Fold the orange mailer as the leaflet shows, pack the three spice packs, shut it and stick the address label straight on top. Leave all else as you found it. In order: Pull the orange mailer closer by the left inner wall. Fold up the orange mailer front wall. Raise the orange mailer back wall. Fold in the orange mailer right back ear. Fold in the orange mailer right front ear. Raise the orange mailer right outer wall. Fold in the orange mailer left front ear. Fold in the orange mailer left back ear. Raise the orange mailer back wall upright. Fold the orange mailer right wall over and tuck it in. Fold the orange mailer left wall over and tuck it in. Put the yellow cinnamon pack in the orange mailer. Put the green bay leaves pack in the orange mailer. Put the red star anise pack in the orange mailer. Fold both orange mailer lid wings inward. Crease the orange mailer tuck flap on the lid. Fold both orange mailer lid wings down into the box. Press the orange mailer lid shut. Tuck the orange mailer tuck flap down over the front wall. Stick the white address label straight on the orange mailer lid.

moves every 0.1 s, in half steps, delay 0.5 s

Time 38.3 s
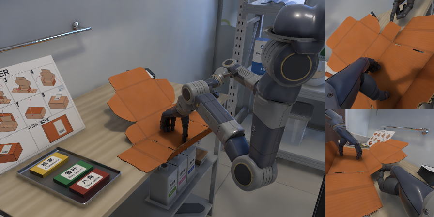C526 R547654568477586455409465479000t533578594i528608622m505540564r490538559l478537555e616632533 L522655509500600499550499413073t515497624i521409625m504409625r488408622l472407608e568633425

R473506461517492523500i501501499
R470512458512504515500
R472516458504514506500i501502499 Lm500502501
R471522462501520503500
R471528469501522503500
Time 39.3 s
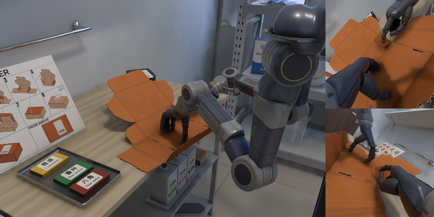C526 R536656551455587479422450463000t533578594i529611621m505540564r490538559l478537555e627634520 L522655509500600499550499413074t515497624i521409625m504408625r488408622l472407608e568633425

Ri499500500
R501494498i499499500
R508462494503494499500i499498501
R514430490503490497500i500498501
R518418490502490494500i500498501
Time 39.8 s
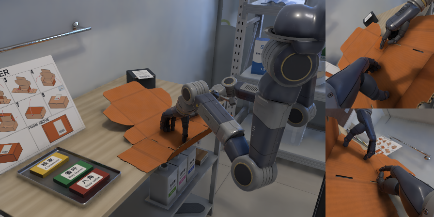C526 R532662549452586484418450473000t533578594i530612621m505540564r490538559l478537555e633634517 L522655509500600499550499413074t515497624i521409625m504408625r488408622l472407608e568633425

R526422492501490496500i500499500 Lm499503502
R550444509501490496500
R574470524501492496500
R588488533
R593498537499496497500
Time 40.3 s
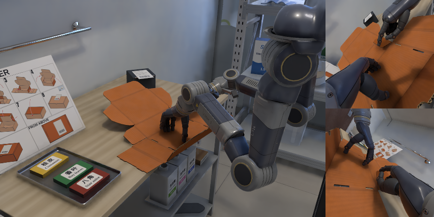C526 R534649547455588483419452468000t533578594i529610622m505540564r490538559l478537555e632634517 L522655509500600499550499413074t515497624i521409625m504408625r488408622l472407608e568633425

R594502539499496496500
R594508535501496496500
R594518522501498496500
R594528510501498496500
R591538494501498496500 Lm500502501
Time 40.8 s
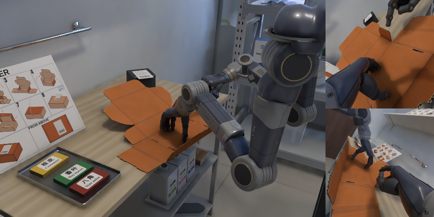C526 R555641553458589481419454463000t533578594i529609621m505540564r490538559l478537555e632634516 L522655509500600499550499413073t515497624i521409625m504408626r488408622l472407608e568633425

R584548483502498494500
R570556480
R554558485
R528558493501500498500
R504554499
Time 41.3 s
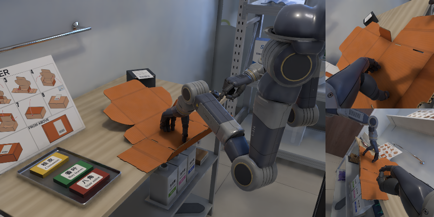C526 R578646559461590482419457461000t533578594i529609621m505540564r490538559l478537555e633634513 L522655509500600499550499413073t515497624i521409625m504409626r488408622l472407608e568633425

R491542507
R485526514 L501514496
R480512516501496498500 L499514497m500503501
R478502520500494500500 L495514496
R478500522500492500500 L492514497
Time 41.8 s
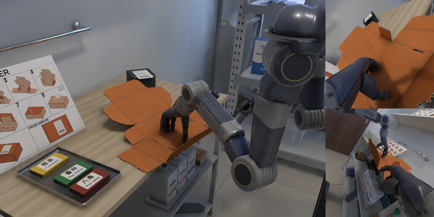C526 R592661555463591482418459460000t533578594i529609621m505540564r490538559l478537555e637632504 L522655509500600499550499413074t515497624i521409625m504408625r488408622l472407608e568633425

R478500522500492500500 L492514497m499502501
R478498522500494500500i499501500 L491514497
R478498522501494498500 L491514497m499500502
R478500522501492498500 L492514497
R478500520502492501500i498501499 L493514495
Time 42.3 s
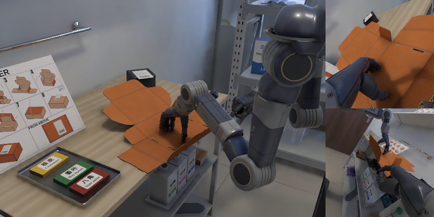C526 R588666559464591481420459457000t533578594i530609622m505540564r490538559l478537555e635633509 L521655510500600499550499413073t515497624i521409625m505410625r488408622l472407608e567633425

R478498520502494501500 L493514495m499498502
R476498519500494500500 L491514497
R476500519500492500500 L491514497m498497502
R479500518500494500500 L493514495
R488500511 L495514496m498496502
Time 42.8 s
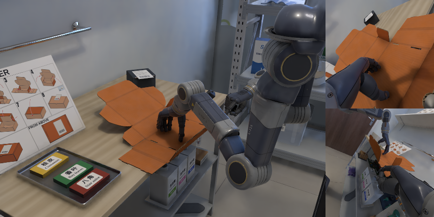C526 R582666566466591478423459451000t533578594i530609622m505540564r490538559l478537555e628634518 L519655510500600499550499413072t515497624i521409625m504411625r488408622l472407608e565633425

hold
R500498500501500498500
Ri498500500 Lm499495501
R498500499500500500500 Lm499494501
Ri499500501
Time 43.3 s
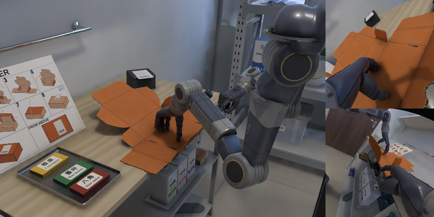C526 R576666571467591476427459446000t533578594i529610621m505540564r490538559l478537555e621633527 L517655511501600499549499413072t515497624i521409625m504411625r488408622l472407608e562632425

R501498498
R503492492500494500500i500501500e509502503 Lm498494502
R505488485500488500500e521502507 Lm498493502
R505484485500486500500i501500500e528502510
R503484484500486500500e534500512
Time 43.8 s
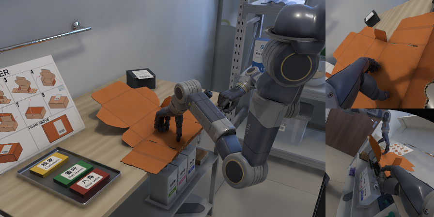C526 R576666571467591476427459445000t533578594i528609621m505540564r490538559l478537555e621633527 L517655510501600499549498413073t515497624i521409625m504410625r488408622l472407608e562632425

R504484482500484500500e538500513 Lm499492501
R505484480500484500500e539498516
R505486479500484500500e538496518
R505486479500482500500e536494519 L499514496m498492502
R506484477498482499500e533494520 Lm498491502
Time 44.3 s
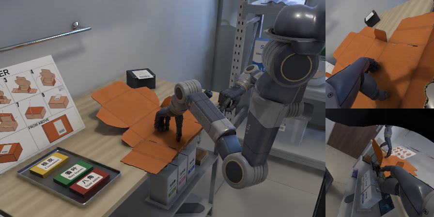C526 R577663568469591474432460439000t533578594i528610622m505540564r490538559l478537555e625634528 L517655510501600499549499413073t515497624i521409625m504410625r488408622l472407608e562633425

R499482466498478499500e528494518
R489482458500476500500e521494518
R471490460500482500500e515494518
R459498471e507494522
R455494495498498499500 Lm499491501
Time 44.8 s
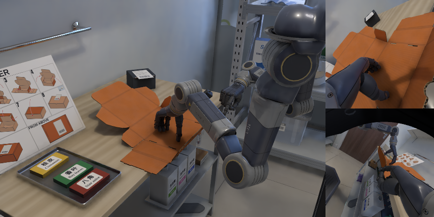C526 R579659562474592469443460428000t533578594i529610622m505540564r490538559l478537555e637633534 L517655510501600499549498413073t515497624i521409625m504410625r488408622l472407608e563633425

R455486514
R455482520
R454482518i500501499
R449488512 Lm498490501
R448496503502498501500i500501499
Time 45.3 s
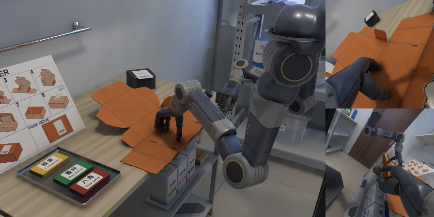C526 R571656554479591465453460422000t533578594i529610622m505540564r490538559l478537555e641631540 L517655510501600499549499413073t515497624i521409625m504409625r488408622l472407608e563633425

R448502490502494501500
R450504480499492502500 Lm499491502
R454506473499490502500i499502500
R461508467502488501500i498502500
R468508459500486500500
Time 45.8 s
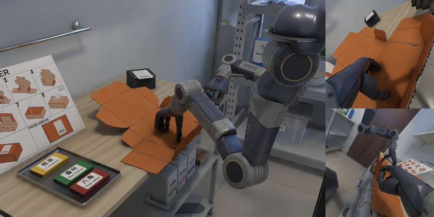C526 R558652558480592465454460421000t533578594i530609621m505540564r490538559l478537555e636626553 L517655510500600499550498413074t515497624i521409625m504408625r488408622l472407608e563633425

R478512454500486500500e481496506 Lm499491501
R489514452502488501500i500502499
R500518451500490500500
R511522455500492500500 Lm498491501
R519522464
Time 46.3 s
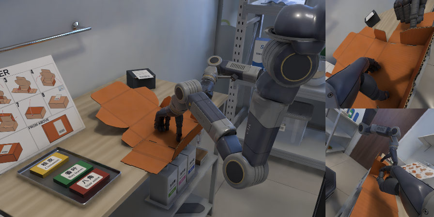C526 R547654552483591463462459417000t533578594i529610622m505540564r490538559l478537555e629624558 L517655510500600499550499413074t515497624i521409625m504408625r488408622l472407608e563633425

R514514479i501500500
Ri502499500
Ri502498500
hold
Ri502498501
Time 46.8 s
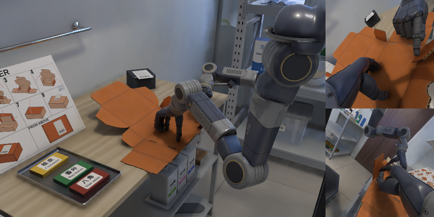C526 R547658539487591462471459413000t533578594i528611621m505540564r490538559l478537555e627625556 L517655510500600499550499413074t515497624i521409625m504408625r488408622l472407608e563633425

R500492500502502501500
R497460501502508501500i502497501
R494428504500514500500
R497418509500518500500e511498504
R507426515497522501500i500501500e521502495 Lm499492501
R532454530494528504500i499501500
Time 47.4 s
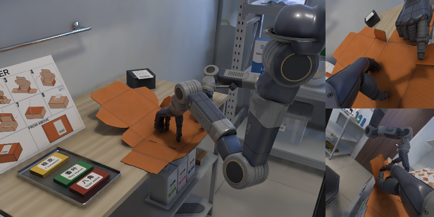C526 R548659538487591461470459414000t533578594i528611621m505540564r490538559l478537555e629627553 L517655510500600499549499413074t515497624i521409625m504408625r488408622l472407608e563633425

R555484543491532507500
R566500546491532507500
R568504547491532507500
R566504546491532507500
R566506548491532507500
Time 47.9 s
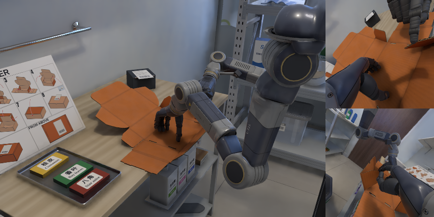C526 R549641541479591464457458420000t533578594i530609621m505540564r490538559l478537555e634628549 L517655510501600499549499413074t515497624i521409625m504408625r488408622l472407608e563633425

R563514543491532507500
R555522536490532509500
R544536526492530512500
R536552517493530513500
R531562509493530513500
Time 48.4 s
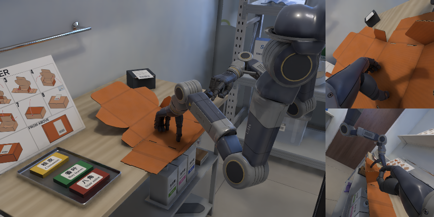C526 R565641553462586465439448440000t533578594i529610621m505540564r490538559l478537555e638633530 L517655510500600499550499413074t515497624i521409625m504408625r488408622l472407608e563633425

R526566505493530514500e473496457 Lm499493501
R524568504495530515500e482496466
R522570503495530513500e488496475
R511576504496528511500e493496485 Lm498493502
R493578502497522509500
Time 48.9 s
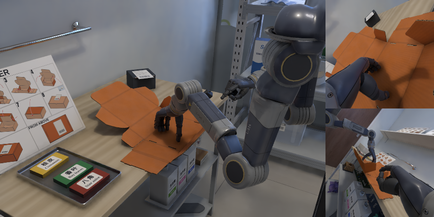C526 R579650563441577475431436468000t533578594i529610621m505540564r490538559l478537555e628634512 L517655510500600499550499413074t515497624i521409625m504408625r488408622l472407608e563633425

R475568506498514506500 Lm498494502
R462546512499508502500
R455512514502502501500
R459482515502496501500
R471450509500488500500 Lm499493501
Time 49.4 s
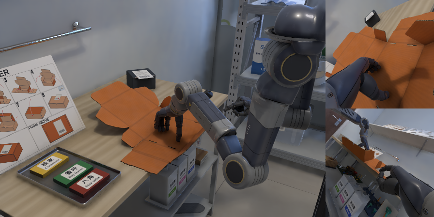C526 R584667564427567488434426488000t533578594i529610621m505540564r490538559l478537555e625633507 L517655510500600499550499413074t515497624i521409625m504408625r488408622l472407608e563633425

R480428504500480500500
R478418497500474500500
R472418488501470498500i500501500 Lm499494501
R467428484501466496500
R468440482502466494500i500503499
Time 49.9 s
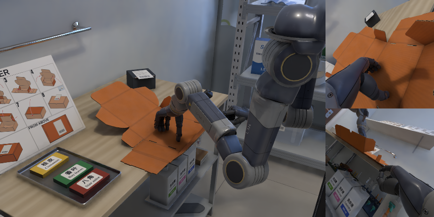C526 R573674567424564490437423492000t533578594i529610621m505540564r490538559l478537555e628633509 L517655510500600499549499413074t515497624i521409625m504408625r488408622l472407608e563633425

R468448482505466491500 Lm499496501
R467454480506468489500
R464460475509470486500i501503499e513496553
R462464470512472485500i501503499
R459468465512472485500 Lm500496502
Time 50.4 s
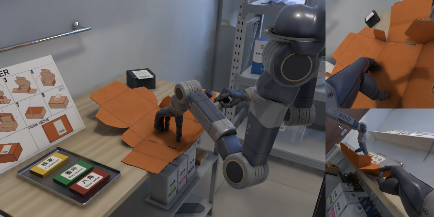C526 R566653565431566471439425473000t533578594i529608622m505540564r490538559l478537555e632634518 L517655510500600499550499413074t515497624i521409625m504407625r488408622l472407608e563633425

R454474456513472486500i500503499 Lm500497502
R449482446516474484500
R452488443518480485500i500502499
R473494463512490491500i500502499
R492496487503498499500 Lm499497502
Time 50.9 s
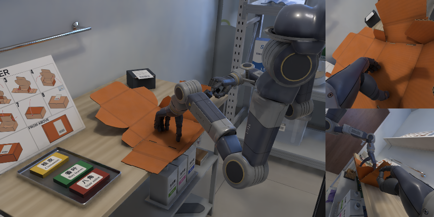C526 R557642557452577459442436450000t533578594i529610622m505540564r490538559l478537555e634633534 L517655510500600499550499413074t515497624i521409625m504407625r488408622l472407608e563633425

R499498497i500501499
hold
R501492504 L501514496495502496500
R506458525505504498500 L498514495493512495500
R511428540509510493500i500499500 L494514494491520495500
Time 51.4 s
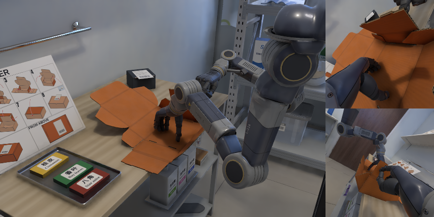C526 R548639546469587462446451432000t533578594i529611621m505540564r490538559l478537555e631631542 L516655510500600499550499413074t515497624i521409625m504408625r488408622l472407608e563632425

R508428530511514487500e500482549 L492512493489524494500m499497501
R503446510510518482500 L492512493489526494500
R495470485510520478500 L492512493489526496500
R488488466511522474500i500500501 L492512493489526496500
R488496462513524475500 L492512493489526496500
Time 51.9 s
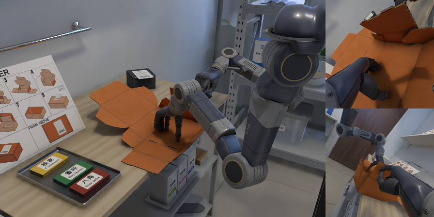C526 R548632550469588464443453433000t533578594i529611620m505540564r490538559l478537555e630629547 L516655510500600498544498410074t515497624i521409625m504408626r488408622l472407608e560632425

R488498462513524475500 L492512493489526496500
R488498462511524474500 L492512493491526497500
R487496464511524474500 L492512493491526497500
R487496464510524476500 L493510491489526496500m500496501
R488498462510524476500 L493510491489526496500
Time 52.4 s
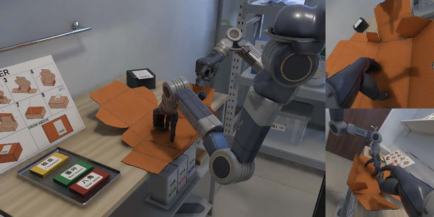C526 R548623549482596479424473441000t533578594i529610621m505540564r490538559l478537555e629627552 L513654509500600492521492403073t515497624i521409625m504409625r488408622l472407608e551629425

R488498462511524474500 L492510493488526498500m500498502
R488498466510522476500 L494510494490524499500
R492498480507512487500 L498512493492514497500m500500502
hold
R503500499 Lm501501502
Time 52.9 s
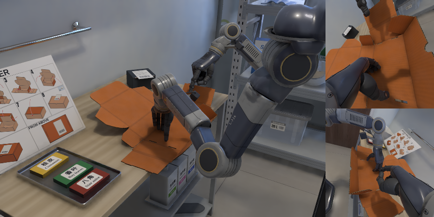C526 R545622539503600491409499459000t533578594i529610622m505540564r490538559l478537555e621623558 L511654508499599487496487401074t515497624i521409625m503407625r488408622l472407608e542625426

Lm501502502
Lm501503502
Rt500493509i499499500m500499505r500499501
Rt497469526i496498502m500502527r500496513l501498506 Lm501504501
Rt490441531i494497503m499530554r499512549l501499529
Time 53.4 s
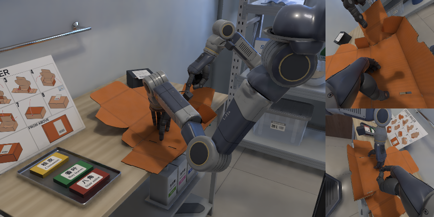C526 R544622534516599496405514471000t533578594i529610622m505540564r490538559l478537555e614620561 L509653508498599486483485403075t515497624i521409625m503406625r488408622l472407608e539623427

Rt487429519i494496502m499553551r496551561l497525550 Lm502505501
Rt487446504m499560529r498567544l492562541
Rt491467496m500538507r499550513l493561517
Rt495484496m500518500l498540495 Lm501506501
Rt498492498r500511498l500515494
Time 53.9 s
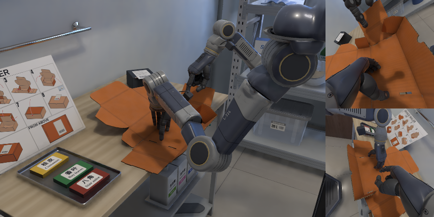C526 R544622534515599496405513471000t531559614i526610623m505539584r490534568l479535559e614620561 L509653508498599486483485402075t515497624i521409625m503406625r488408622l472407608e539623427

Rl501507497
Rr500505499 Lm501507501
Rl500501499
R502506494500504500500
R507532475497516501500 Lm501507501
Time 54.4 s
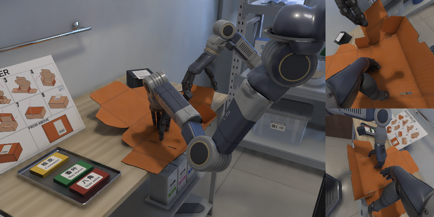C526 R544622534515599496405513471096t515489623i521606624m504605626r488602623l472602604e614620561 L509654508497599486483485402074t515497624i521409625m504406625r488408622l472407608e539623427

R511558455494528504500
R515568446494534506500 L503512492m501507502
R512566447494534506500
R508564454494530506500
R502564465495526507500
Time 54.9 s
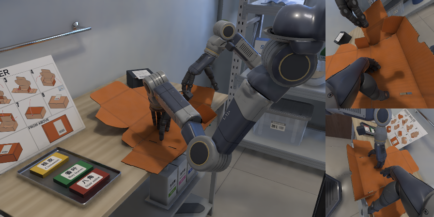C526 R544623533515599495404513474096t515488623i521606624m504606625r488607622l473601604e614621560 L509654508498599486483485402074t515497624i521409625m504407625r488408622l472407608e539623427

R491560484497520503500
R480552504499510497500
R474530514501504492500 Lm501505501
R473506516500502483500e451486635
R471496517498502480500t498506502e432472641 Lm501503500
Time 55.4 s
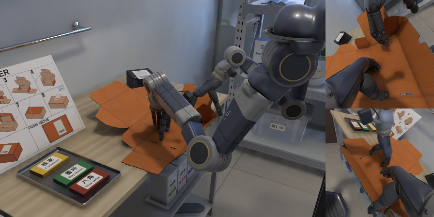C526 R546642520506599485400507503096t515488623i521606624m504606625r488607622l473601604e630633532 L509654508497599485483485403073t515497624i521409625m504409626r488408622l472407608e538623427

R466494518498500480500t496510503
R467496516498500480500t495512504 Lm500502501
R482508509498500480500t495513504
R498520499498500482500t496512504 Li500500501m500501501
R505514498498500489500
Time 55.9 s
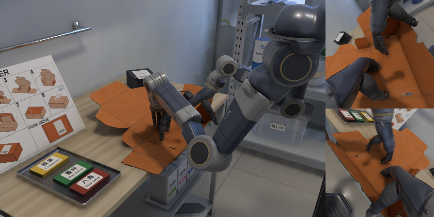C526 R541650521514598483402516510096t518480620i521606624m504606625r488607622l473601604e630633534 L509654508497599485483485403073t515497624i521409625m504410626r488408622l472407608e538623427

R505510498 Lm500501501
Lm500501501
Lm500501501
Rt500505502m499500501 Lm500500501
Li500501500
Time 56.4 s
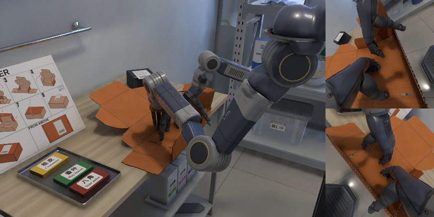C526 R537650523530594482406533511096t513489623i521606624m504607625r488607622l473601604e614625552 L509654508498599485483485403073t515497624i521408625m504410625r488408622l472407608e538623427

Rt501504501m499500501
hold
Lm500499501
Rt501500500m499501501
hold
Rt501499500 Lm500498501
Rm499502501
Rt500499500
hold
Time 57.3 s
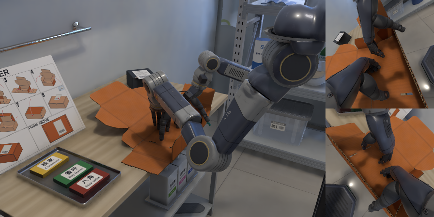C526 R536650523529594482406532511096t515491624i521606624m504605625r488607622l473601604e614626551 L509654508498599485483485403073t515497624i521408625m504410625r488408622l472407608e538623427

Lm500498501
Rm499502501 L500498483498502499500i500502500m499497501e498498489
Rm499503501 L494474458505504498500
L488460432514508496500i500501500
Rt500502500m498504500 L483472409522510493500i500499500m501501499
L481486398526512492500m501502499
Rt500502500 L478492393528512493500
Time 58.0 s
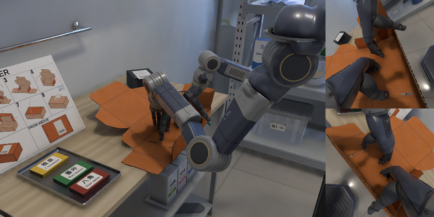C526 R536650523529594482406531511096t515487623i521606624m504605625r488607622l473601604e614626551 L509653506498599485483485403074t515497624i521409625m504407626r488408622l472407608e538623426

Rt500501500m499504500 L478492393529512491500
L478492393527512490500
Rt500502500 L478494393527512490500
Rm499505500 L477494395529512491500e494486462
L484494418521508495500e488484462
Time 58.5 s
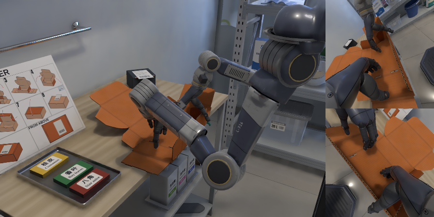C526 R536650523529594482406531511096t515489623i521606624m503605625r488607622l473601604e614626551 L504647482503600507474507404074t515497624i521409625m504408625r488408622l472407608e550627415

Rt500501500m500505500 L492496461510504497500
Rt500501500
hold
Rm500506500
hold
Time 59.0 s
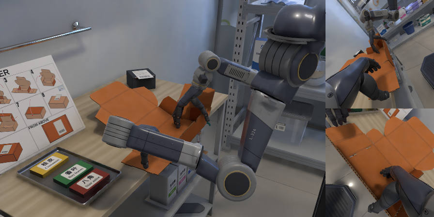C526 R536650523529594482406531511096t516491623i521606624m503605625r488607622l473602604e614626551 L499645456512594531466533412074t515497624i521409625m504408625r488408622l472407608e551626406

hold
hold
Rm500507499
hold
Lt505498501i500497500
Rt499501500 Lt530482500i501485497m500489501r500496500l500499500
